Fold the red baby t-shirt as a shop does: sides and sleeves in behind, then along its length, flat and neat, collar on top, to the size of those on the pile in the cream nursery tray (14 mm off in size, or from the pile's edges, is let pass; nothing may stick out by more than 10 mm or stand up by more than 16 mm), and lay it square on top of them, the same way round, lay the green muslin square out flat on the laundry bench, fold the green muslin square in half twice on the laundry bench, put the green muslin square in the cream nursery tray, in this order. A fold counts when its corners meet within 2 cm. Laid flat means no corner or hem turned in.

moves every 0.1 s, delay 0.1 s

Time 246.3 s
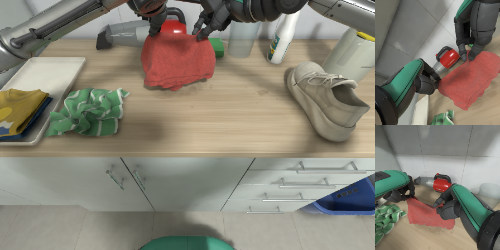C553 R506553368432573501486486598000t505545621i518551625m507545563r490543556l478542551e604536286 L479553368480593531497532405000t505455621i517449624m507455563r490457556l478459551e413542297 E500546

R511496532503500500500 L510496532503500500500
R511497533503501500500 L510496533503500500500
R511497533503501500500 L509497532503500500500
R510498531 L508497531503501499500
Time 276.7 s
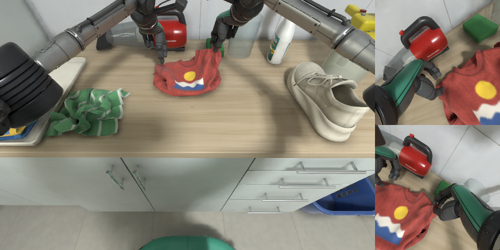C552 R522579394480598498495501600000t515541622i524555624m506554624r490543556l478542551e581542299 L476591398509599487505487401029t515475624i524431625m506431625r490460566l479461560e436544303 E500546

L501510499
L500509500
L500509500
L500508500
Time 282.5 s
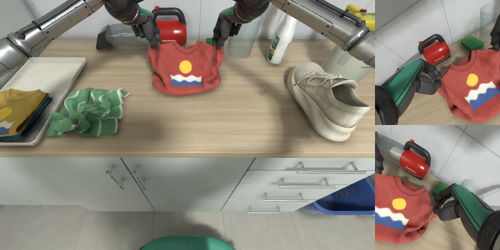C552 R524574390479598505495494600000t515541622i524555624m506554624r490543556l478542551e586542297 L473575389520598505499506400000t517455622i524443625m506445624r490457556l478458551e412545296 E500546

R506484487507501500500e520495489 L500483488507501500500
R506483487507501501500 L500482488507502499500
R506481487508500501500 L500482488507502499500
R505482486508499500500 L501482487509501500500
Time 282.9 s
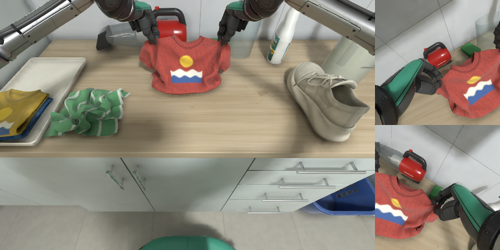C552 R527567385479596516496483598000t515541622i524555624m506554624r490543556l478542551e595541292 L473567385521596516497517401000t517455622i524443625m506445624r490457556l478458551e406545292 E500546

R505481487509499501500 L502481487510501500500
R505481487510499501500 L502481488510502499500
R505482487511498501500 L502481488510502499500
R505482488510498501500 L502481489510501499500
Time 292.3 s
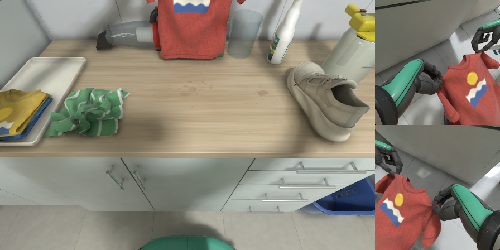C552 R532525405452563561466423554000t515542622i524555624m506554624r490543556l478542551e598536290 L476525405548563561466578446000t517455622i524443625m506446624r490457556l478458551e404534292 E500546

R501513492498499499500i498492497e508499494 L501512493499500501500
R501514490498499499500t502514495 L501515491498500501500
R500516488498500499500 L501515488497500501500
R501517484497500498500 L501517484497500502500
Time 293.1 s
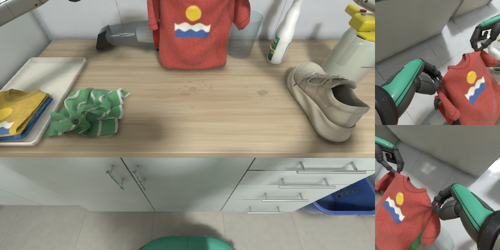C552 R533539394454569557463427558000t516542623i524555625m507554624r490543556l478542551e608536282 L476539394545569557463572442000t517455622i524443625m506446624r490457556l478458551e396538286 E500546

R500522473497499499500 L502522473497500501500
R500522473497500498500 L502522473497500502500
R500521474497500498500 L501521474497500502500
R500521475497500498500 L501520475497501502500e490506486
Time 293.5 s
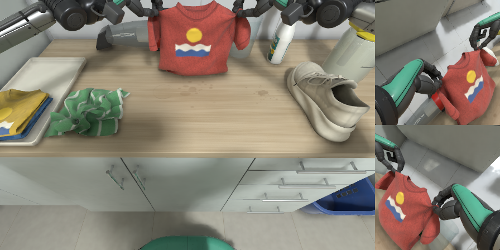C552 R534549383456572554462431561000t516542623i524554625m506554624r490543556l478542551e614537274 L477549382543572554462569438000t517455622i524443625m506446624r490457556l478458551e391544280 E500546

R500520476497499498500 L501520477497501502500e491504487
R500519477497499498500 L501519478497500502500e492506488
R500519478497500499500 L501518478497500501500e493507489
R500518479497500499500 L501518479497500501500e493507488
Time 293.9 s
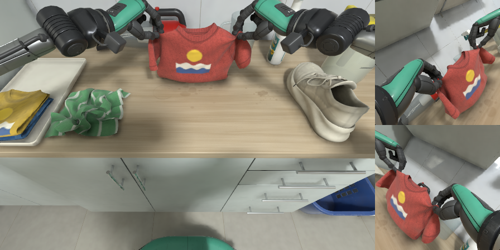C552 R534558373458575551459434564000t516542623i524554625m506554624r490543556l478542551e618540267 L477558372541575551460565436000t517455622i524443625m506446624r490457556l478458551e387548274 E500546

R500517480497500498500 L501517480497500502500e494504489
R500516480497500498500 L501516481
R500516481497499498500 L501516481498501501500
R500515482 L501516482497501502500
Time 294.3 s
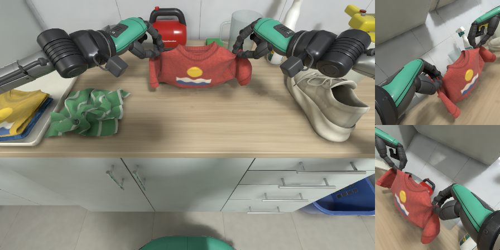C552 R535566364460578548458438566000t516542623i524554625m506554624r490543556l478542551e621542262 L478566363540578549459562433000t517455622i524443625m506446624r490457556l478458551e384550269 E500546

R500515483498500499500 L501514483497500502500
R500514483497500499500 L501513483498500501500
R500512484497500499500 L500512484498500501500
R500511486498500499500 L500512486498500501500
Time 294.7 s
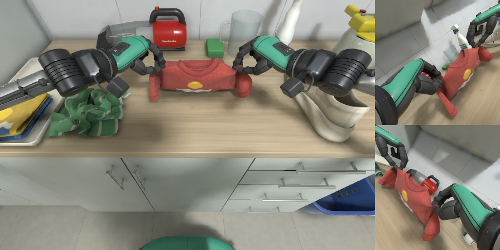C552 R535573356461580545457441568000t516542623i524554625m506554624r490543556l478542551e623543257 L478572355538580546457559431000t517455622i524443625m506446624r490457556l478458551e382552265 E500546

R500510487498500499500 L501511487498500501500
R500510488 L501509488498500501500
R500508490499500499500 L500507490498500501500
R499504493 L500504494
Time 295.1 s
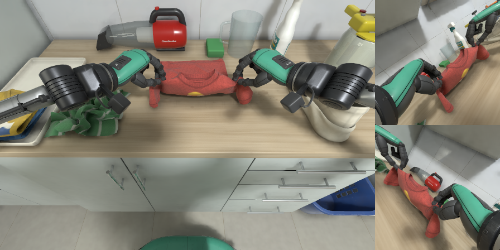C552 R535577350462582543456443570000t516542623i524554625m506554624r490543556l478542551e624544253 L478577349537582543457556430000t517455622i524443625m506446624r490457556l478458551e381553262 E500546

R500501498
hold
L500500500
hold
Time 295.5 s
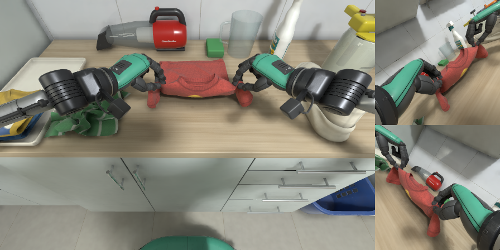C552 R535579349463583543456444570000t516542623i524554625m506554624r490543556l478542551e624544252 L478579348536583543456556429000t517455622i524443625m506446624r490457556l478458551e381553261 E500546

hold
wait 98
R496501496 L504501497
R492503493499500499500 L508503494
R490504492499501499500 L511504491500499500500
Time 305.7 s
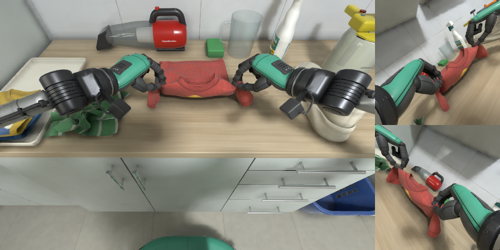C552 R534579348463583542456444570000t516542623i524554625m506554624r490543556l478542551e624544252 L479579347536583542456555429000t517455622i524443625m506446624r490457556l478458551e381553261 E500546

R489505491 L511504490499499501500
R489506489499501500500 L511505489499499501500
R490507488 L511506488499499501500
R491508488499501499500 L509508488499498501500
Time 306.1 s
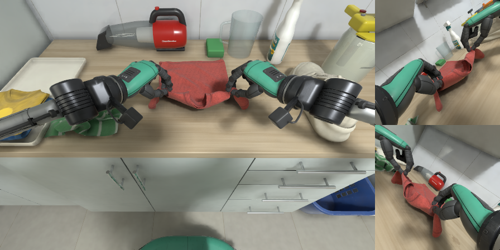C552 R530581344464583542456445572000t516542623i524554625m506554624r490543556l478542551e623547253 L484581343535584542457554428000t517455622i524443625m506446624r490457556l478458551e383557262 E500546

R492509487499501499500 L507509488
R494511486499501499500 L505511487499499500500e500504498
R496513486499501499500e501501497 L502513487498500501500e499502496
R498515485498500499500 L499515486498500501500e498503493
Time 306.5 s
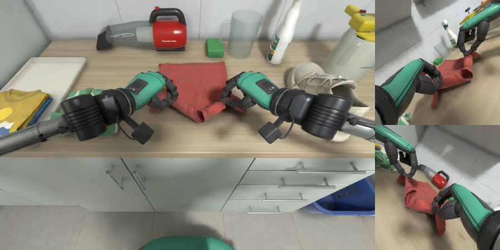C552 R527585338466585541457447573000t516542623i524554625m506554624r490543556l478542551e623549252 L487585338534584542458553426000t517455622i524443625m506446624r490457556l478458551e384560262 E500546

R502515485498500499500 L498516485498500501500e497502491
R504515486498500499500 L497515486498500501500
R505511489 L497510488
R506509492498500499500 L496508489499500501500
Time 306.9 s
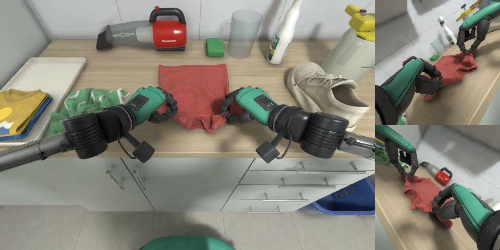C552 R527592332467586539457449575000t516542623i524554625m506554624r490543556l478542551e624548249 L486592332532586539457550425000t517455622i524443625m506446624r490457556l478458551e383561258 E500546

R507506493 L495506491498500501500
R507504494 L494504493
R507503495499500500500 L493504494
R507503495 L493503495499500500500
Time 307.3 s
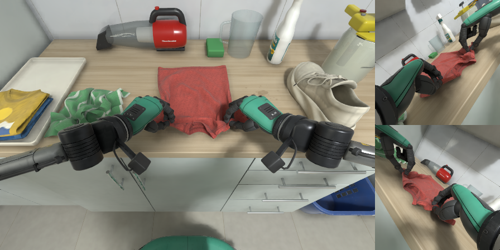C552 R530595329468587538456451575000t516542623i524554625m506554624r490543556l478542551e625546246 L484595328531587538457548424000t517455622i524443625m506446624r490457556l478458551e381560255 E500546

R507502495499500499500 L493502496
R507502496 L493501497499500501500
R506501497 L493501497
R506501497499500500500 L493501498
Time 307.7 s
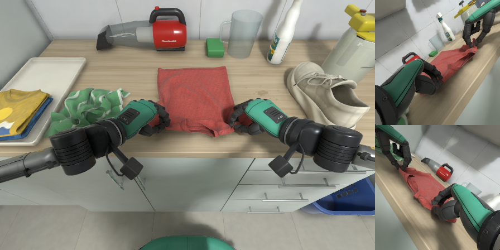C552 R533596327469588537456452576000t516542623i524554625m506554624r490543556l478542551e626544244 L481596326531588537456547424000t517455622i524443625m506446624r490457556l478458551e379557252 E500546

R505500497 L494500499
hold
R501500500 L499500500499500500500
hold
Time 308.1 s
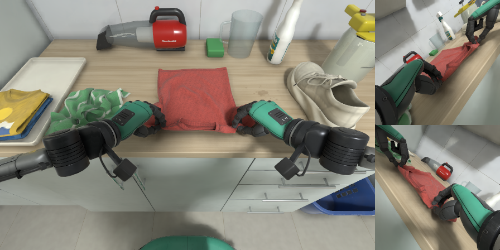C552 R535596326469588536456453576000t515542623i524554625m506554624r490543556l478542551e627542242 L478596325530588537456547423000t517455622i524443625m506446624r490457556l478458551e378555250 E500546

hold
hold
hold
R500499500498500498500t501513495m499493497r500500501l500500501 L500500500498500501500t500490496i498509497m500506497
R500500501496500497500t501506498i498496499m500497499r500499502 L500500500496500503500t500491496i498508497
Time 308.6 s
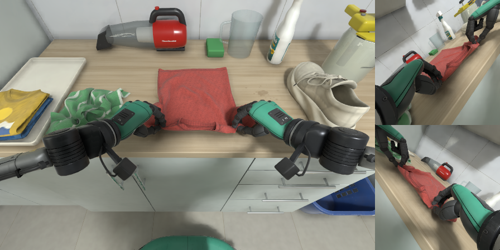C552 R535597326469588536456453576000t515542623i524554625m506554624r490543556l478542551e627542242 L478597325530588536456546423000t517455622i524443625m506446624r490457556l478458551e378555250 E500546

R500500501494500497500t500497501i499501500m500502501r500499505l501497505 L500500501495500504500t499495498i498506498m500504498r500501502l500501501
R501500500493500497500t500493501i499504500m500505501r500498505l501497508 L500500500494500503500t498504501i499501499m500499500r500502506l501502503
R501499499493500496500t500492501i500505500m500506501 L500499499493500504500t498510502i500498500m500495501r500504507l501502507
R500499499493500495500m500504500r500500502 L500499498493500505500t498511503i500497500m500495501r500502507l500501504
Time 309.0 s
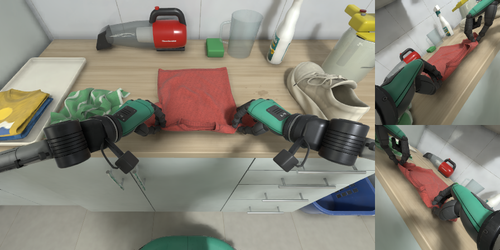C552 R535597326473592529454461580002t515539624i524556625m506556625r490542560l479539555e626542244 L478597325527592529454539420000t517456622i523443625m506445624r490458558l478459552e378555253 E500546

R500499498492500495500t500495500i500505500m500504500r500500502 L500500498492500505500t499512502i500495501m500493501
R501500498492500495500i500503500r500500502 L500500498491500505500t500505501i500497500m500497500r500499503l500500502
R501500498492500495500t500496500i500504500m500504500r500500502 L499499497491501505500t500505500i500496500m500496500r500500502
R502499497492500495500r500500502 L499499496492501505500t500501500i500498500m500498500
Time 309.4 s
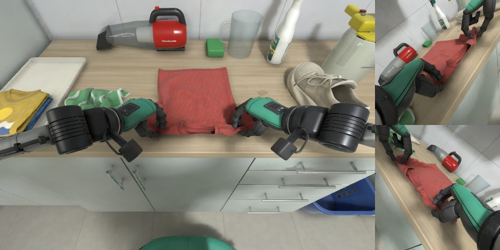C552 R536597325480596518452474584014t515532624i524562625m506561625r490541563l479539559e626543247 L478597324520596518452525416015t515469625i523439625m506439625r490460565l478460557e380554258 E500546

R502499494493500496500t500497500i500503500m500503500 L498499494493500504500t500503500i500496500m500496500l500500501
R501499491493500496500t500497500i500503500m500503500r500499501 L497499492494500504500i500498500m500498500
R501499488493500496500r500499501 L497499489494500504500t500503500i500497500m500497500
R502499487494500496500t500497500i500502500m500503500 L497499488494500504500l501500501
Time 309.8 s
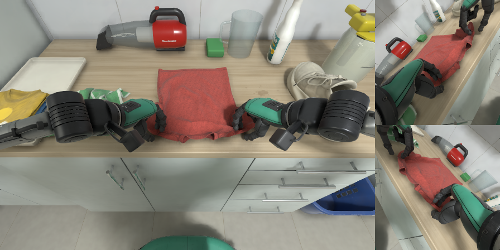C552 R537597322486599507450487586021t515529624i524565625m506565625r490541565l479539559e625543249 L477597321514599507450513414021t515471625i523435625m506435625r490460566l478460559e381553260 E500546

R504498489494500496500i500502500 L497498489493500504500t500503500i500497500m500497500
R505497491494500497500 L497497490494500503500
R506494494496500498500 L496494493496500502500
R507490497498500499500 L494490496
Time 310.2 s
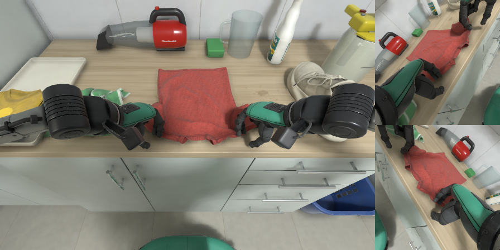C552 R538596317491600497450498587027t515526624i524568625m506568625r490540566l479539559e625542249 L475596316508600497450502413026t515474625i523432625m506432625r490460566l479461560e381552261 E500546

R509484499 L492484498499500501500
R510479500t500499500m500501500 L490479500
R510478501 L489478502500500500500
R511479503499501501500 L488480505500499499500
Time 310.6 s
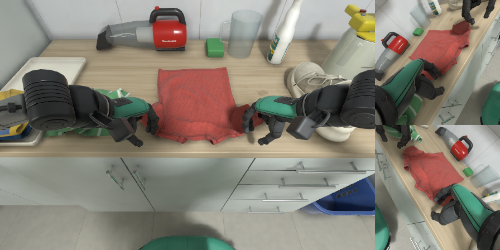C552 R542590316492600496450500587027t515526624i524568625m506568625r490540566l479539559e627538246 L472590315507600496450500413028t515474625i523432625m506432625r490460566l479460560e379548260 E500546

R512480506 L487481507499498498500
R512481508499502502500i500501500 L487481509498498498500t500501500i500499500m500499500
R513483510499502502500 L486482511499498498500
R514483512499502502500 L486483512499498499500
